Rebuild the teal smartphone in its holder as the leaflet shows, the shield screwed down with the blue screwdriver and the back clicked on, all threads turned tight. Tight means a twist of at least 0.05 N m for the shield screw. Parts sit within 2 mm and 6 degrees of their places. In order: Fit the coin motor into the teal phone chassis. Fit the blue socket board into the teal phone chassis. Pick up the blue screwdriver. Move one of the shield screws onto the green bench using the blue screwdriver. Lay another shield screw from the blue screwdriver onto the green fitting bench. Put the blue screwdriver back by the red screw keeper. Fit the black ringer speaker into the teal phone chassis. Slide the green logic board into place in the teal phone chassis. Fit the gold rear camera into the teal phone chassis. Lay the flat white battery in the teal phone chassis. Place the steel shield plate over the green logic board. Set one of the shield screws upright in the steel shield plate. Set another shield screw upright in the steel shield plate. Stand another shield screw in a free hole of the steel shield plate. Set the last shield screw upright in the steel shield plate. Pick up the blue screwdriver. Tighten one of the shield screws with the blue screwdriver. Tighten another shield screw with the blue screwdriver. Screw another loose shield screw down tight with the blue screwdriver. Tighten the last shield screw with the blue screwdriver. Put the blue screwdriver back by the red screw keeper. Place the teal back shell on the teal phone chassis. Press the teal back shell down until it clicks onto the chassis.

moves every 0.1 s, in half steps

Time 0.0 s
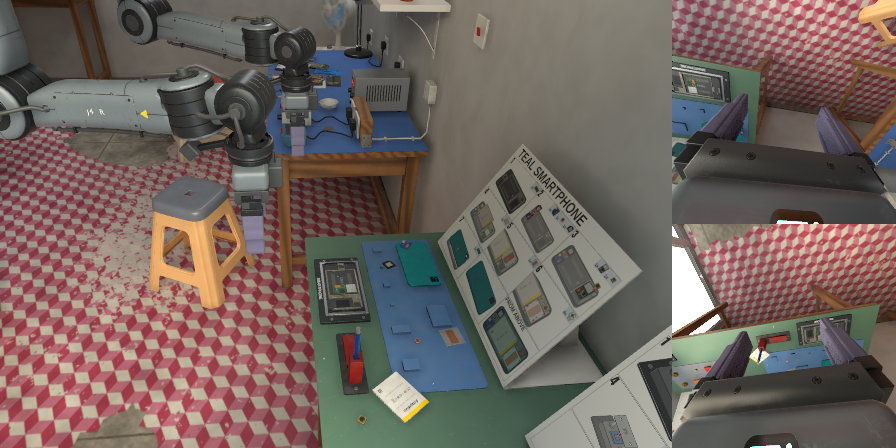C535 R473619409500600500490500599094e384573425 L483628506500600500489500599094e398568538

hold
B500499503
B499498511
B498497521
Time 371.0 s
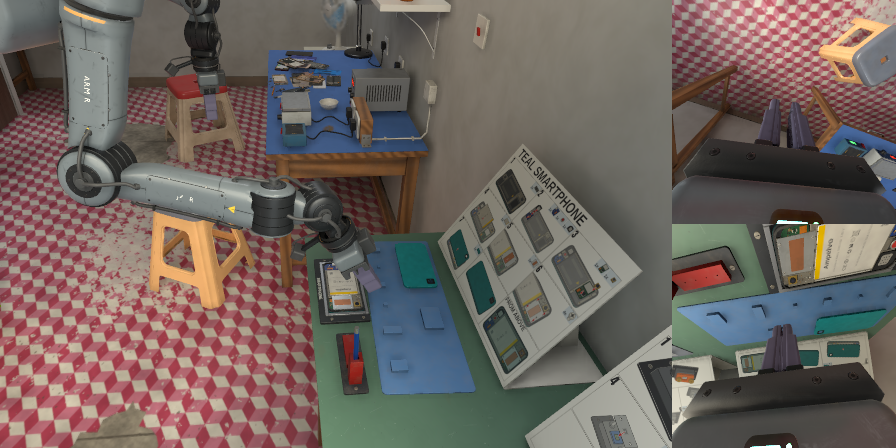C535 R525661425550587505490500599001e409599423 L420637566500600500469500595015e354541581

R500462500e500460500 L500462500e502460499
R500462500e500460500 L500462500e500462500
R500470500e502460499 L500470500e501466497
R500484500e502472499 L500486500e501478497
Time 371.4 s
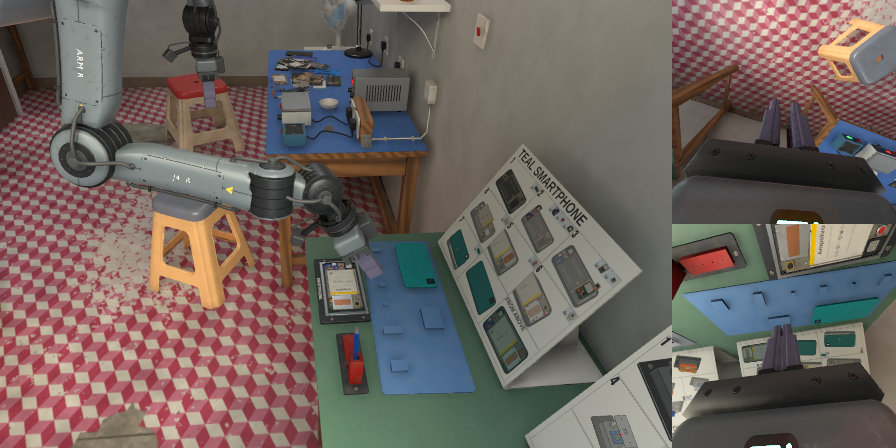C535 R525653425550587505490500599001e409590423 L420629566500600500469500595015e354532580

hold
hold
hold
hold
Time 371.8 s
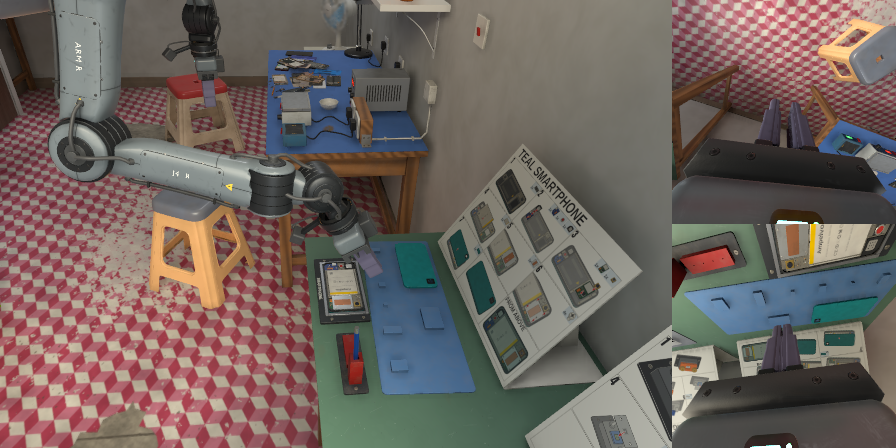C535 R525652425550587505489500599001e409589423 L420629566500600500469500595015e355532580

R495506487507518508540 L500498500
R490512472516540516540
R487516462522558522540
R480520454526568527540
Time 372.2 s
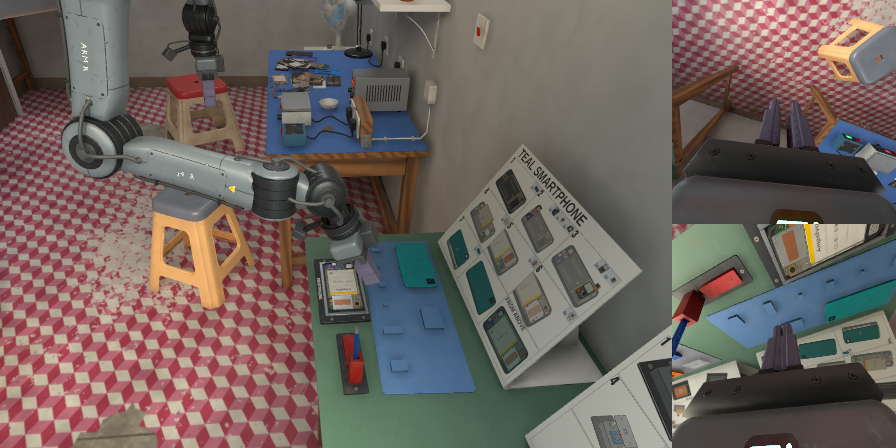C535 R523655419542591502517490598001e412591429 L420628566500600500469500595015e355531580

R479520450527574529540
R481520451525576530532
R481520451518580528500
R480520448510580528500
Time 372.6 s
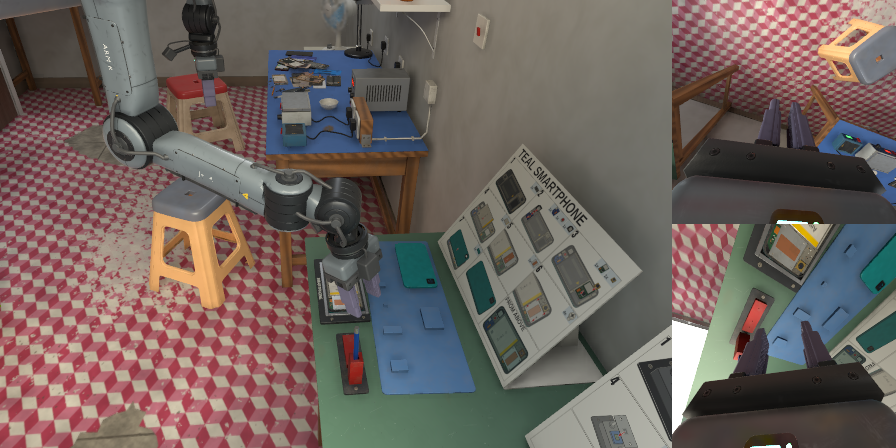C535 R518659409522598501571483568046e423592439 L420628566500600500469500595015e355531580

R480518448507578527500
R484516453506574523500 L500500500
R486514465505560520500
R489510474503542516500
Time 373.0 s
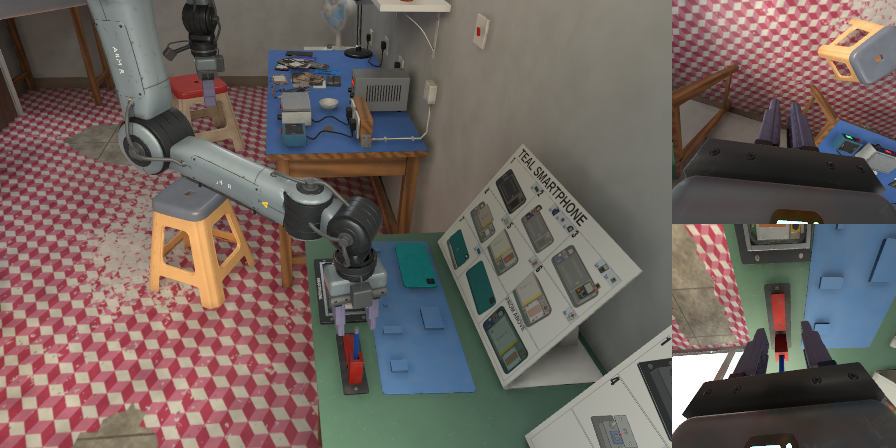C535 R514663399504600500598496520046e431592435 L420628566500600500469500595015e354531580

R495504487501522508500
R499500496
hold
hold
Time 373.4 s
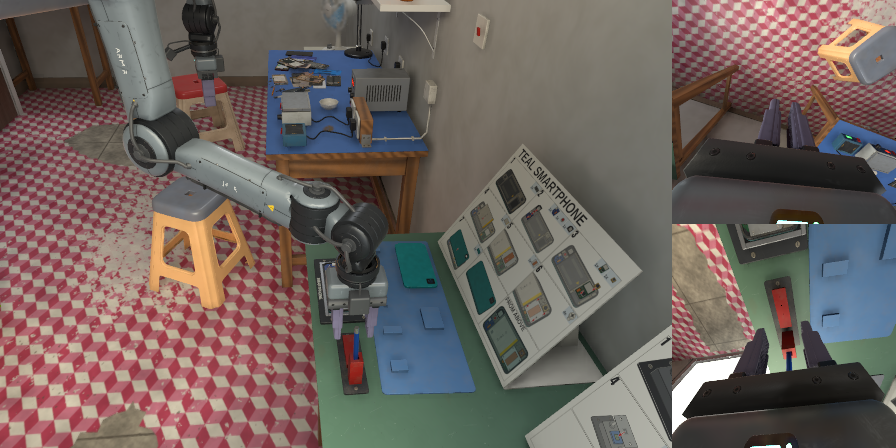C535 R513664397500600500599500510046e432592434 L420628566500600500469500595015e355531580

hold
R502500482
R504500463
R507500453
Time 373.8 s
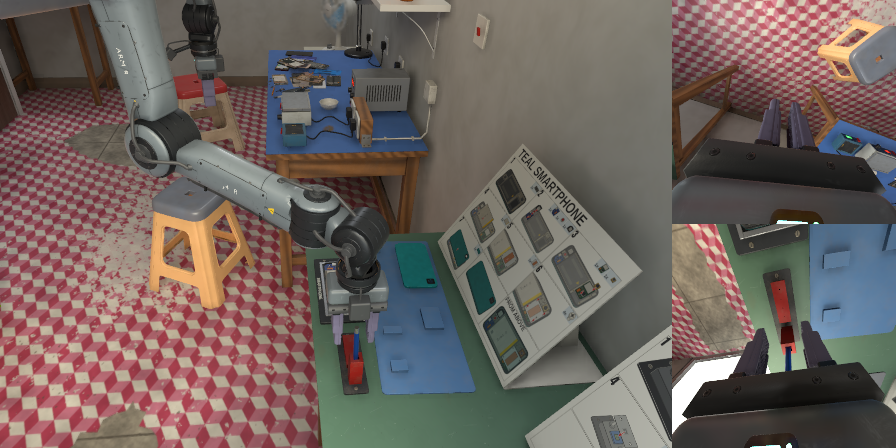C535 R514664393500600500599500510046e434592432 L420628566500600500469500595015e355531580

R508500455500500500484
R504508469
R501514485
R501510496
